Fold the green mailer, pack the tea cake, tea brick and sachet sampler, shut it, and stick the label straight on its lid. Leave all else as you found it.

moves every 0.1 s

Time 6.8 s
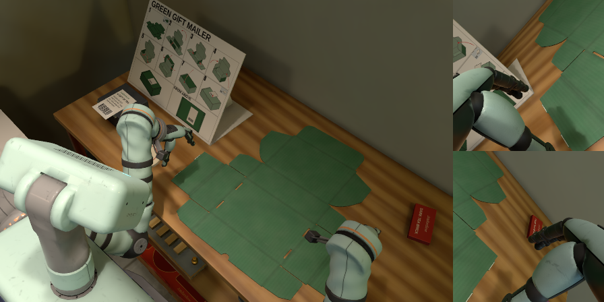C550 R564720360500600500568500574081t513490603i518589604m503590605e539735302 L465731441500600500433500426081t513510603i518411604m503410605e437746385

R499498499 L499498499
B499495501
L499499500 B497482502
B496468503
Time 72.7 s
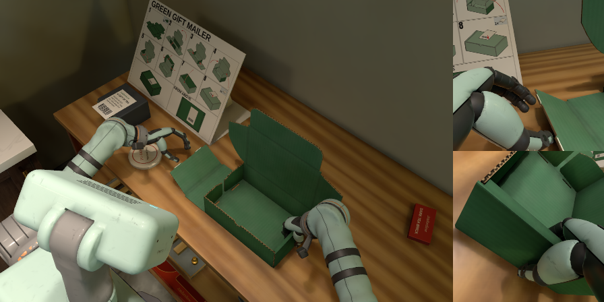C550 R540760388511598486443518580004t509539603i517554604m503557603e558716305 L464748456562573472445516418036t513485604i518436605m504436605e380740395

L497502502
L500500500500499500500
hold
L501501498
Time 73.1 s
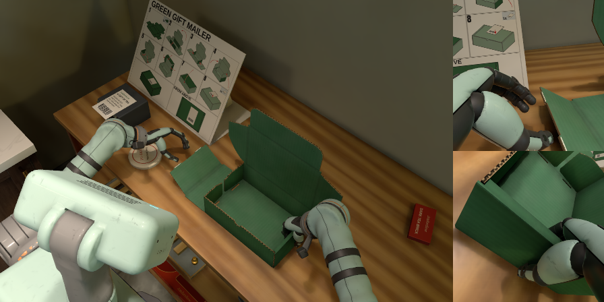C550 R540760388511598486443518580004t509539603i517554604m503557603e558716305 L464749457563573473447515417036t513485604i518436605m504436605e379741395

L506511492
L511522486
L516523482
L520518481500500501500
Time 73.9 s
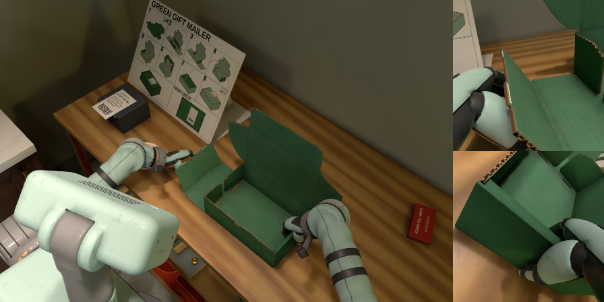C550 R540760388511598486443518580004t509539603i517554604m503557603e558716305 L476759444557576468438515423036t513485604i517436605m504436605e385747390

L503485496506521491500
L505477493513522491500
L511477488518520490500
L515480485519520490500i501502501
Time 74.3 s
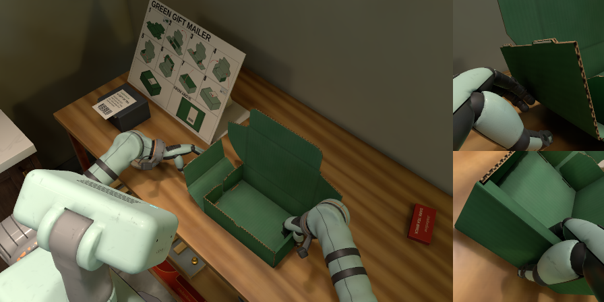C550 R539760388511598486443518580004t509539603i517554604m503557603e558716305 L479750441558574466422538451037t513485604i517434605m504436605e387744394

L518480484515523497500i502502501
L519480485511525504500i502504501
L520485485510528501500i502506500e525485527
L520489485510529495500e532491519
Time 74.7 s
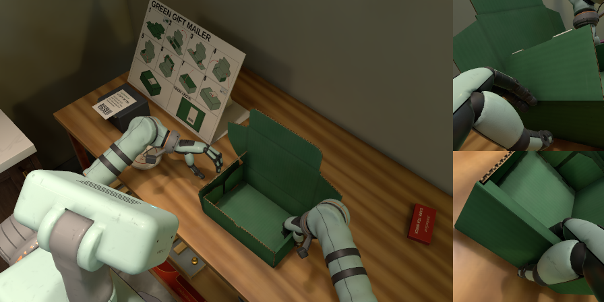C550 R539760388511598486443518580004t509539603i517554604m503557603e558716305 L487744434545580460411546493035t513485604i518439606m504436605e395739403

L518489487514528494500
L516489488519526496500
L517497487522524503500i500498500
L518507486523520509500
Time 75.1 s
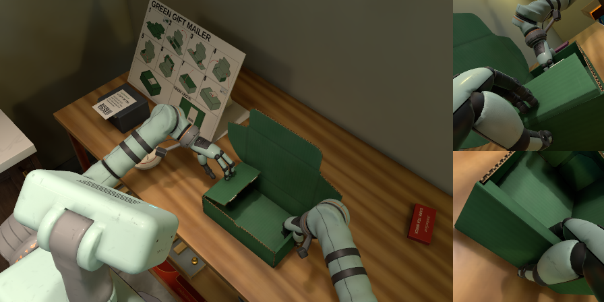C550 R539760388511598486443518580004t509539603i517554604m503557603e558716305 L494742429532590470418542539034t513485604i519439605m503439604e406734410

L515515489522514513500i499497500
L511519492520508515500m500497502
L506519496515503513500
L501517499508500509500
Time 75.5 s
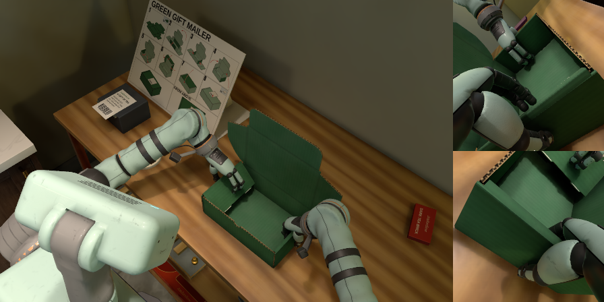C550 R539760388511598486443518580004t509539603i517554604m503557603e558716305 L497750427512599493418514556037t513486604i518437605m504435606e413730413

L499510500503500505500m500501500
Lm500502500
hold
Ri500487495m500494498 Lm500502500
Lt500498501
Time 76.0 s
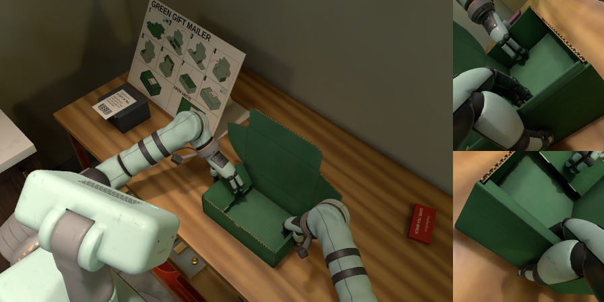C550 R539760388511598486443518580004t509539603i518554603m503557603e558716305 L497752427509599494418511556037t513485604i518436605m504435606e413730413

L499503501t500496500m500501499
L498506501501500501500t500495500
L498507501501500502500t500495500
L498507501501500502500t500496500
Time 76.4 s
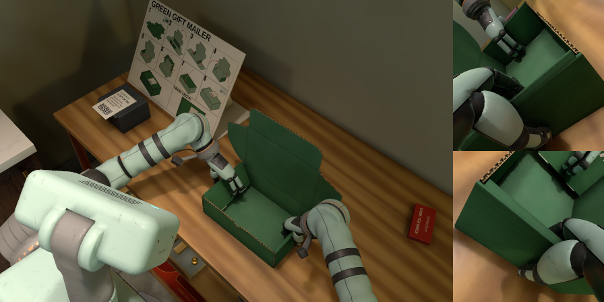C550 R539760388511598486443518580004t509539603i518554603m503557603e558716305 L496754427507600495418509556032t513480604i518436605m504435605e413730413

L498506501t500496500m500500501
L498506502t500496500
L497504502
L497503502t499497500m500501500
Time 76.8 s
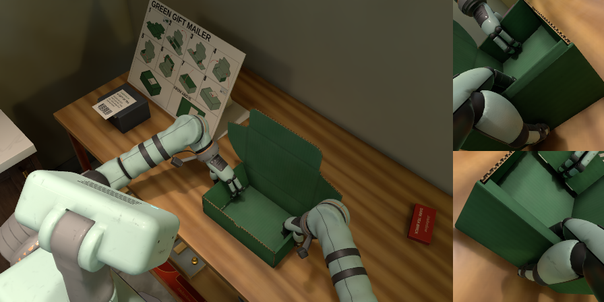C550 R539760388511598486443518580004t509540603i518554603m503558603e558716305 L496756428507600496418508556030t513476605i518435606m504433606e413731412

L497503502t499497500i500501500
L497503502500499500500t500497500i500501500
L496503503t500496500i500501500m500501500
Rt507526486 L496502503500500500500i500501500
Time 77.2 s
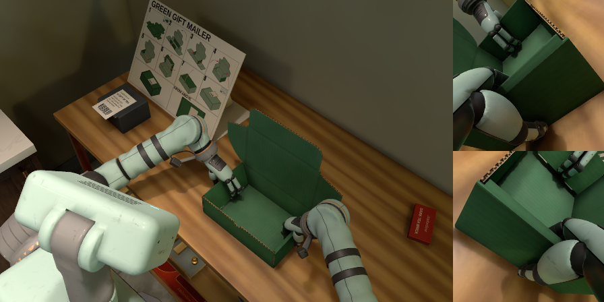C550 R539760388511598486443518580004t509540603i518554603m503558603e558716305 L495757429508600495418509556028t513472605i518433606m504431606e412731412

Lt500496500i500501500m500501500
Li500501500
Lt500497500i500501500m500501499
Lt500496500
L499501501t500499500i499500500
Lt501491496i499508499m500505499
Lt502480490i499517497m500510498
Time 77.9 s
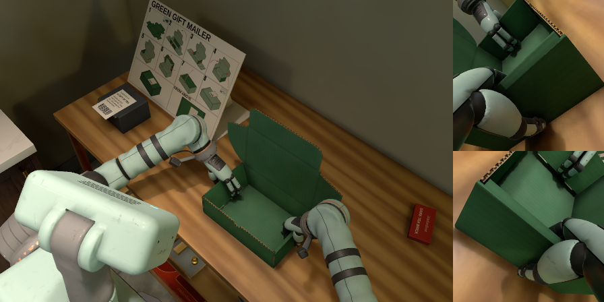C550 R539760388511598486443518580004t509540603i518554603m503558603e558716305 L495757429508600495418509556025t513468604i518432606m504429605e412731412

Lt503473485i499522495m500513498
hold
Lt503479490i500515497m500508499
Lt504478488i500515496
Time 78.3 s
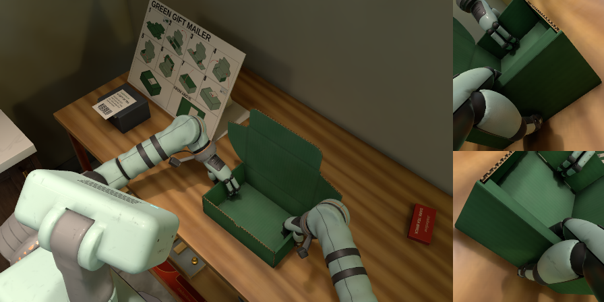C550 R539760388511598486443518580004t509539603i518554603m503557603e558717305 L494758430507600496418508556014t513464602i517439605m504436604e412731412

hold
Lt503476488i500516496m500508498
Lt503477488
hold
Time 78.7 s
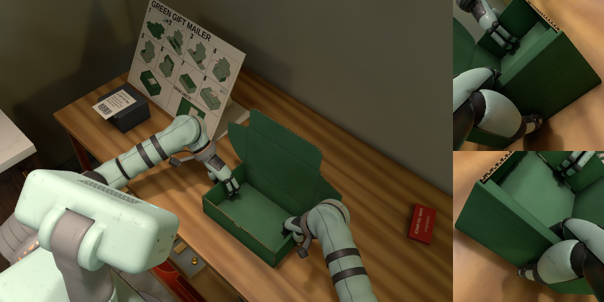C550 R539760388511598486443518580004t509539603i518554603m503557603e558717305 L494758430507600496418508556012t513463603i518440605m504437605e412731412

hold
hold
hold
hold
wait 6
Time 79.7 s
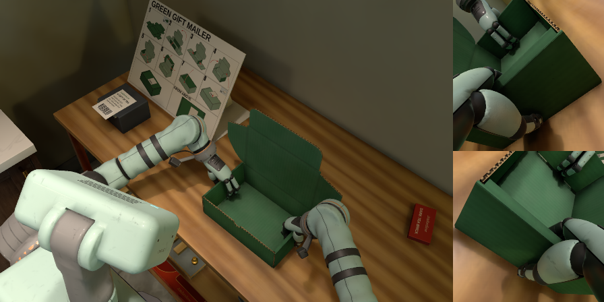C550 R539760388511598486443518580004t509539603i518554603m503558603e558717305 L494758430507600496418508556012t513463603i518440605m504437605e412731412

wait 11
Rt508526485i499486496
hold
hold
L501502498497500496500t502483493i499511497m500504499
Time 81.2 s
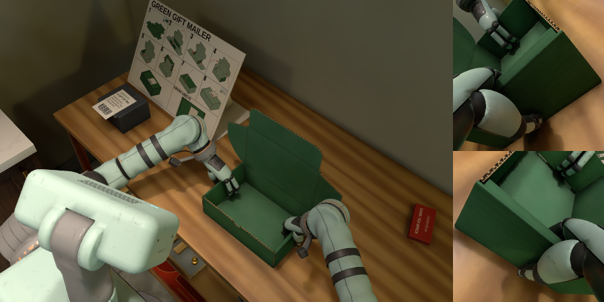C550 R540760388511598486443518580004t510539603i518554603m503558603e558716305 L494758430508600495418509556012t513463603i518441605m504437605e412731412

L500507499496500493500t501487495i499508498m500503499e501512490
L500510499497500495500t501490496i499506498m500501499
L501513498t501492497i500504499
L501515498i500503499m500501500
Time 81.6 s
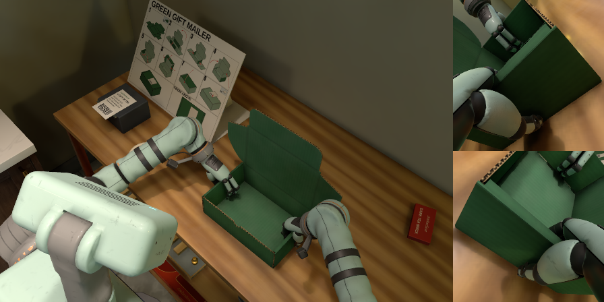C550 R539760388511598486443518580004t510540603i518554604m503558603e558717305 L494759430514599492418516555012t512464603i518442604m504438604e412734410

L500517499i500501500m500499501
L500517499t502492497
Lt502493497m500499500
Lt502493498
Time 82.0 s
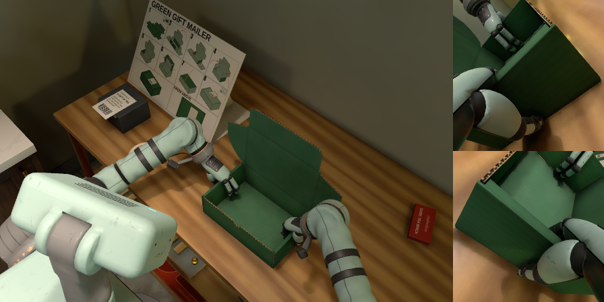C550 R539760387511598486443518580004t510540603i518554604m503558603e558717305 L494759430514599492418516555014t512465603i518441605m503437604e412734410

Li500499500
L500515499t502490497i500502500
L500512499500500501500t503481491i500508498m500504499
L500510499501500502500t504474486i500513496m500506498
L500507499501500502500
L501504498501500502500t505474486i499514496m500506499
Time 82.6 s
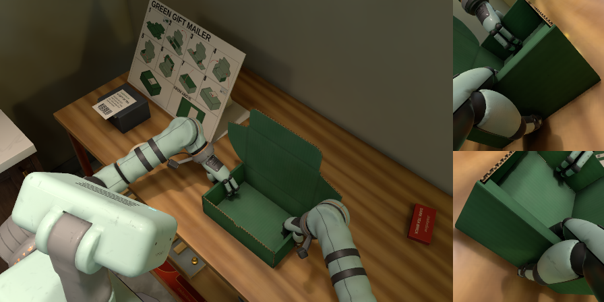C550 R539760388511598486443518580004t510539603i518554604m503558603e558717305 L494759430512599493418514555009t512463603i518443604m503440604e412734410

L501502498501500502500
L501499498501501502500i499512496
L502496498501501502500t504475486i500509497
L502494498500500502500t505473485i500511496m500504499
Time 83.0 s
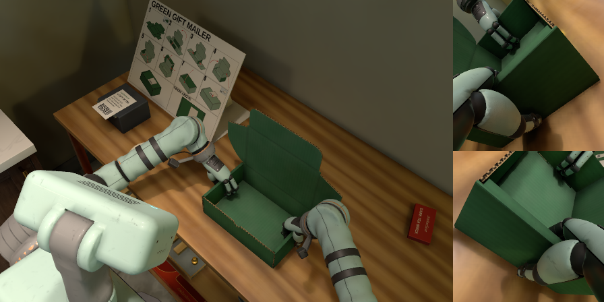C550 R539760388511598486443518580004t510539603i518554604m504557603e558717305 L494759430509600495418510556005t512462603i517446604m503443603e412733411

L502494497500500501500
Lt505473485m500505499
hold
hold
hold
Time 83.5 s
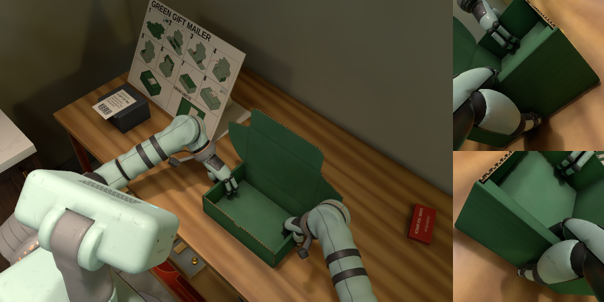C550 R539760388510599487443517580004t510539603i518554604m504557603e558717304 L494758430508600496418509556004t512462603i518446604m503443604e412732412

L501503498498500497500t504478489i499508498m500502499
L501507498496500494500t503481492i499505499m500501500
L501508498497500495500t503484493i500503499m501500500
L501511498t503485494i500501499m500499500
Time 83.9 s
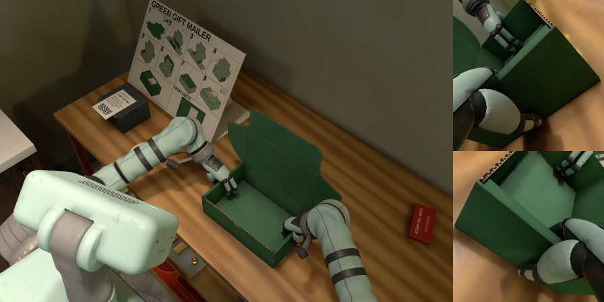C550 R539760388511598486443518580004t510539603i518554604m503557603e558717305 L494759430513599493418515556006t511463604i517447604m503443604e411734410

L501514499t503487494
L501515499t502488495m500499500
L501516499i500500501m500499500
Lt502489496
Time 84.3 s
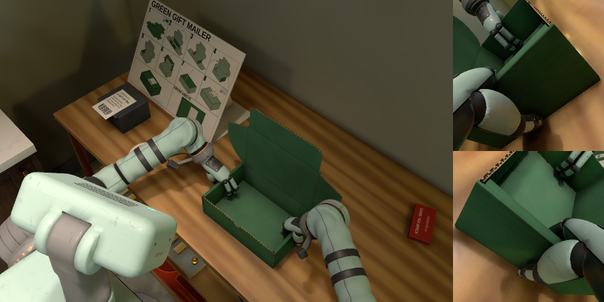C550 R539760387511598486443518580004t510539603i518554604m503558603e558717305 L494760430513599493418515555007t512464604i517446604m504442604e412734410

Li500499500m500499500
hold
R499504500499499500500t505520490i499489496m501495499 L500514499t502490497
R498503500501499502500t502507497i500496499m500498500 L501511498500500502500t502497499i500498501m500498501
R497501500504500504500t500499500i500501500m500501500 L501508497502500505500t501510500i500494501m500496501
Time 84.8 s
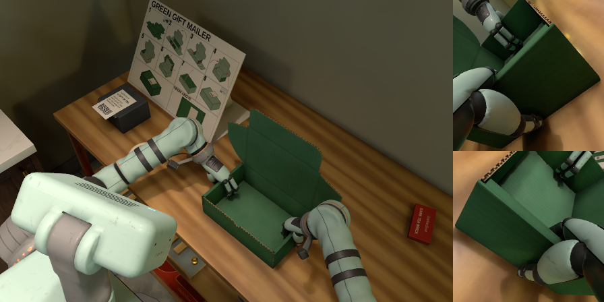C550 R539760388510599487442516580005t509538604i517554603m504557603e558717304 L494760430512599493418514555009t512465604i517445604m504441604e412734410

R496499499506500505500 L501505496503500506500t502517500i500492501m500496501
R496497499506499505500t501500499i500503500m500503500 L502501495503500506500t501520500i500493501m500497501
R496495499506499505500t502501499i500503500m500503500 L502498495504500507500t500514500
R496491499507500505500t503496499i500507501m500507501 L502492496504500507500m500499500
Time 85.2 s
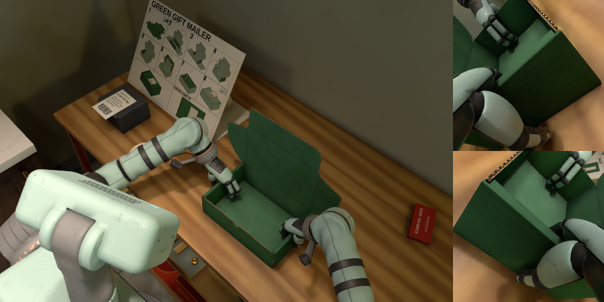C550 R538760388502600497441504581011t508534604i518556604m504560603e558720300 L495759429504600498417505556033t513483604i517437605m504437605e412732412

R497475498t503483500i500513502m500512502 L501475496503500504500
R498459498t503481500i500511501 L499458497e503481513
R498452499t502485501i500506501m500505501 L499452498e504478514
R498455500i500501500m500499500 L500454499e505476514
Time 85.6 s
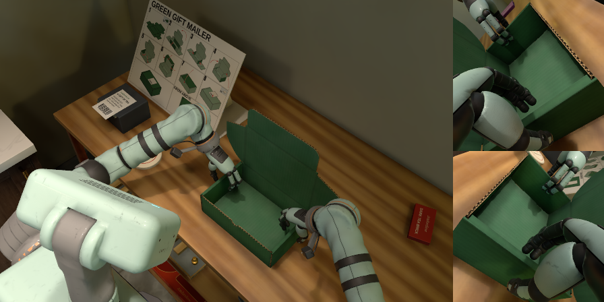C550 R537744388500600501441500581039t512518604i518568605m504571605e562714299 L495744428501600501417500556036t512485604i517437606m504437605e413724417

R500471500i500497500m500497500 L500470500
R500487499i500496500m500496500 L500488499
Ri500496500m500496500 L500496499
Rm500496500
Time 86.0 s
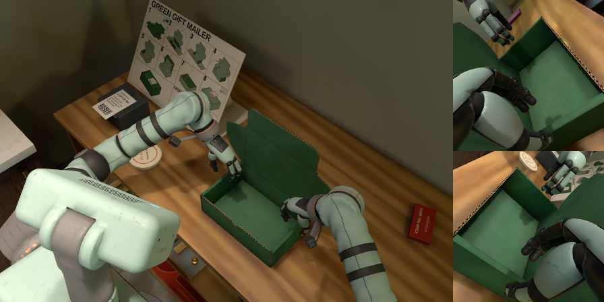C550 R537737388500600500441500581038t512515605i518565605m504567605e564709300 L495736428501600500417500556036t512485604i517437606m504436605e414719420

hold
hold
hold
hold
L500500499
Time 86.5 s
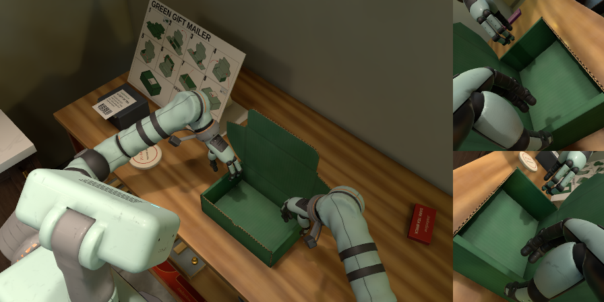C550 R537737388500600500441500581036t512515605i518564605m504564605e564709300 L495736428501600500417500556036t512485604i517437606m504436605e414719420

hold
L500500499
hold
hold
hold
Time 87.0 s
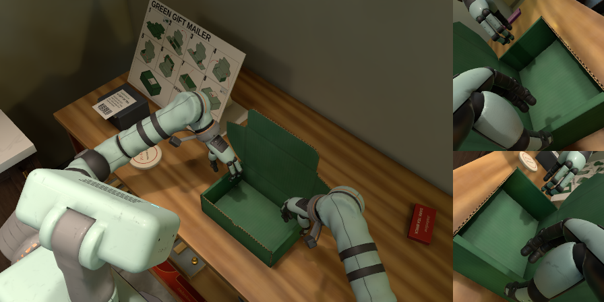C550 R537737388500600500441500581036t512515605i518564605m504564605e564709300 L495737428501600500417500556036t512485604i517437606m504436605e414720420

R504497480500514500500e507504478
R510495462500528500500e514502456
R512494455501532500500e514496451
R511493456500532500500e510492455
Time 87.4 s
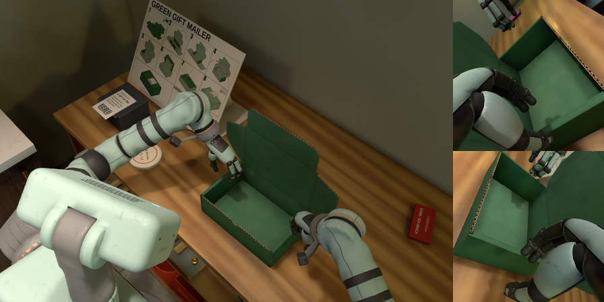C550 R540735375500600501471499596036t512515605i518564605m504564605e568709285 L495737428501600500417500556036t512485604i517437606m504436605e414720420

R510494460500531500500
R509496466500527500500
R505498480499515500500
R502498493499505500500
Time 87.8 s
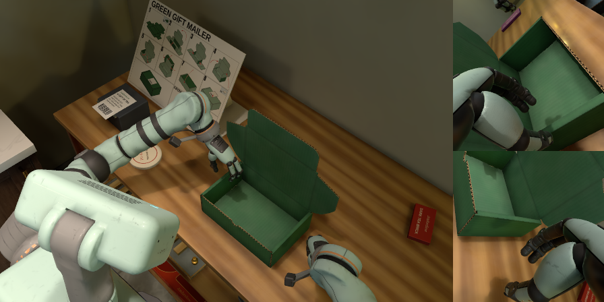C550 R544734361501600501507499600036t512515605i518564605m504564605e570705271 L495737428501600500417500556036t512485604i517437606m504436605e414720420

hold
hold
hold
Lt500505501i500492500m500497500
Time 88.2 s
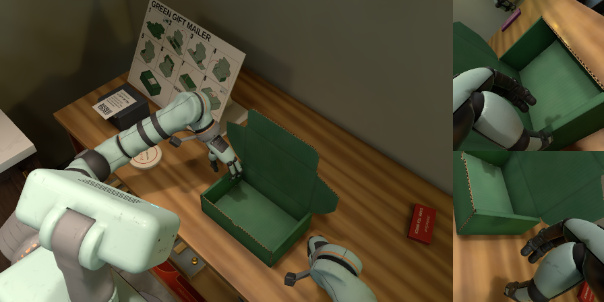C550 R544734361500600501508499600036t512515605i518564605m504564605e570705271 L495737428501600500417500556036t512485604i517436606m504436605e414720420

Lt500520500i500476497m500484499
Lt500535493i500465491m500470495
Lt500538486i500466488m500463490
Lt500528485i500474486m500469487
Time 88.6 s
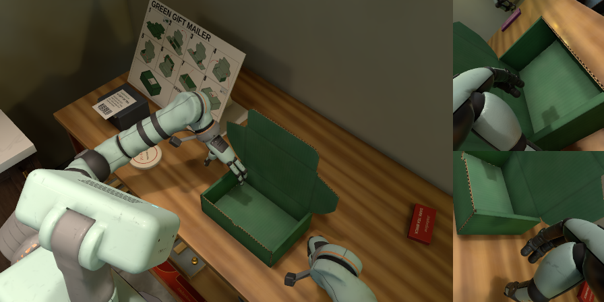C550 R544734361501600501508499600036t512515605i518564605m504564605e570705271 L495737428501600500417500556081t513521598i518400597m503404599e414720420

hold
Lm500490494
Lt500502497
L495498501t500498502i500503503m500502503
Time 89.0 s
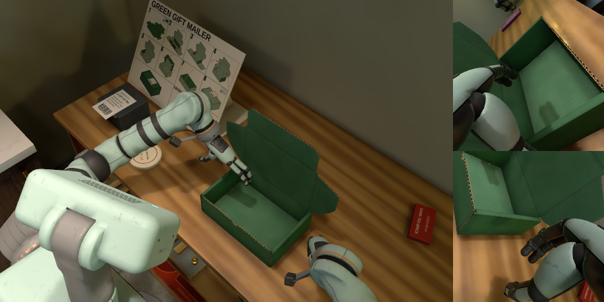C550 R544734361501600501508499600036t512515605i518564605m504564605e570705271 L495737428501600500417500556081t513530589i518390590m503390591e414720420

L475498512t500495504i500505504m500505504
L454498524i500505504m500506504
L444498529499501499500t500497503i500506504m500506504e462495500
L442497529i500505504e464494498
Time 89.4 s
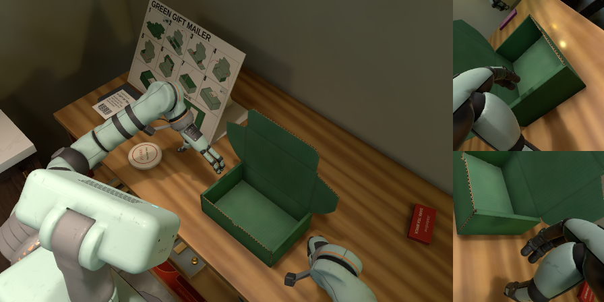C550 R544734361500600501508499600036t512515605i518564605m504564605e570705271 L476736439502600500417502556081t512526594i518396595m503397597e401718420

L443497529t500499501e466491498
L444498529t500498501
L444498529499500500500t500499501
L445498529t500498502i500503502m500502501
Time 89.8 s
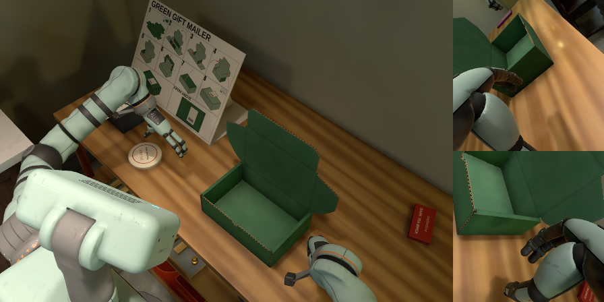C550 R544734361500600501508499600036t512515605i518564605m504564605e570705271 L452736453503600499417503556081t512524595i518399597m503398598e386713419

R499499499 L449501527500501500500t501500500i501500500m500500501
L456507522t500499500i500501500m500501500
L471520514i500499499m500499500e499507496
L486530506i500499499
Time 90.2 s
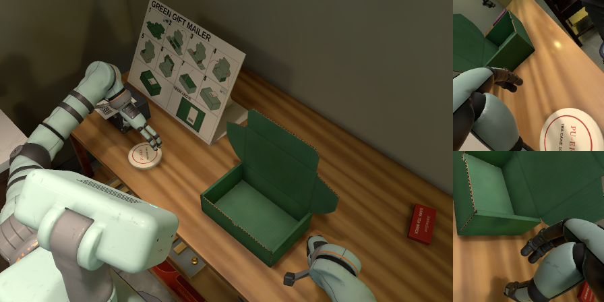C550 R543734361501600501508499600036t512515605i518564605m504564605e570705271 L436742462503600498418504557081t513523596i518400597m503399598e380711418

L495524501
L499512499
L500504499
hold
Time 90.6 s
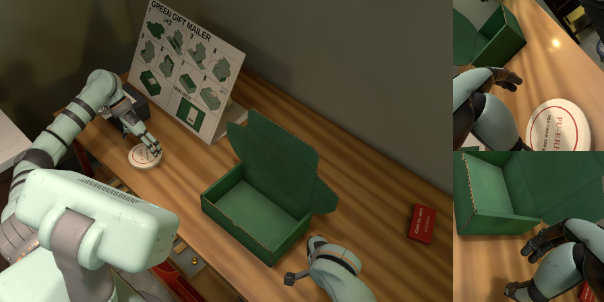C550 R543734361501600501508499600036t512515605i518564605m504564605e570705271 L435748462503600499418503557081t512523596i518399597m503398598e381715417

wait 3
L500497498
hold
hold
L500498499
hold
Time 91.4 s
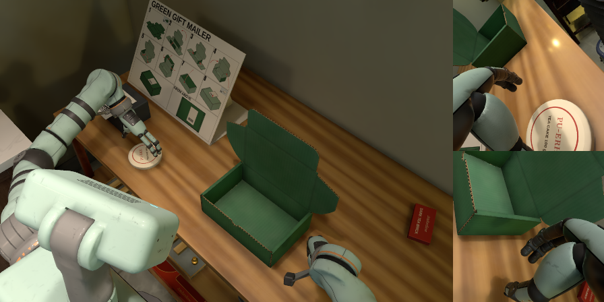C550 R543734361501600501508499600036t512515605i518564605m504564605e570705271 L435748462502600499418503557081t512523596i518399597m503398598e381715417

hold
L500512499
L499526500
L499527500
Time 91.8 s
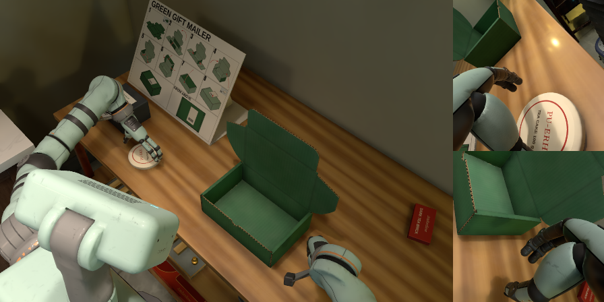C550 R543734361501600501508499600036t512515605i518564605m504564605e570705271 L435755463502600498418503557081t512522596i518399597m503398598e382718416

L500521500
L500514499
L500509498
hold
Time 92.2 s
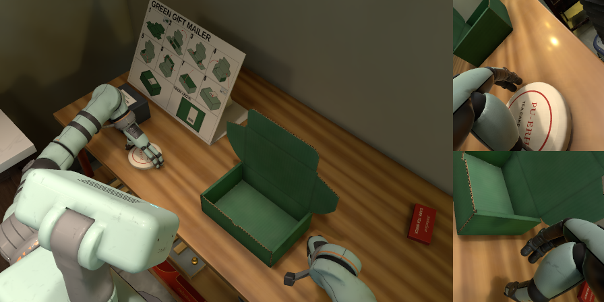C550 R543734361501600501508499600036t512515605i518564605m504564605e570705271 L435762463503600499418503557081t512522596i518399597m503398598e384721414

hold
hold
Lt491499501m500510505
Lt492491505m500513504
Lt493485507m500513504
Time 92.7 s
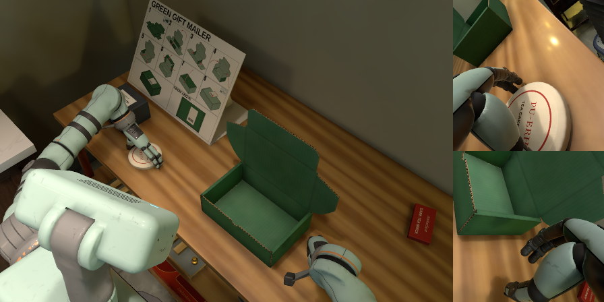C550 R543734361501600501508499600036t512515605i518564605m504564605e570705271 L435762463502600499418503557081t506521597i518399597m503405602e384721414

Lt493484505m500513503
L500499499t491482503m500513502
Lt491479503m500515502
Lt493479503
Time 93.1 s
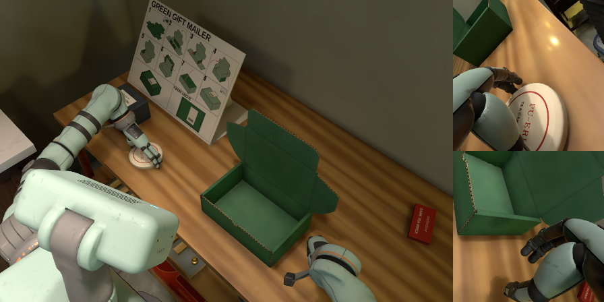C550 R543734361501600501508499600036t512515605i518564605m504564605e570705271 L435762463503600499418503557081t497514599i518399597m504407603e385721414

Lt496481503
Lt499482504
Lt502484505
hold
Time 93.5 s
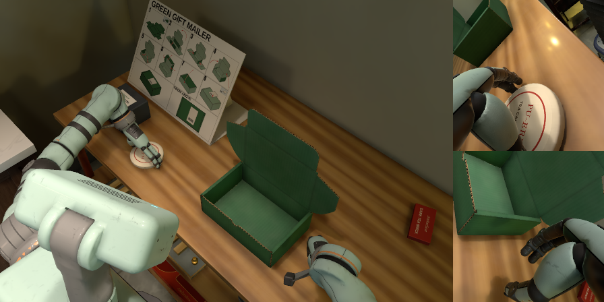C550 R543734361501600501508499600036t512515605i518564605m504564605e570705271 L435762463503600499418503557081t494512598i518399597m504406603e385721414

hold
L499484499
L500468499
L501453498
